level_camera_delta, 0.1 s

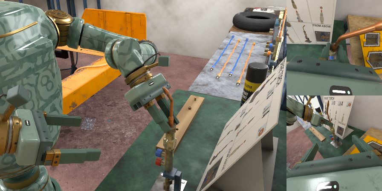R -120 316 413, 82 37 44, 47 0 -88, 110. L 61 372 535, 54 71 -44, -63 0 -78, 26. Base. Camera 602, 0 48 88, 100 1 0

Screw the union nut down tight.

R500500499 L500500499500541501496 B500500500
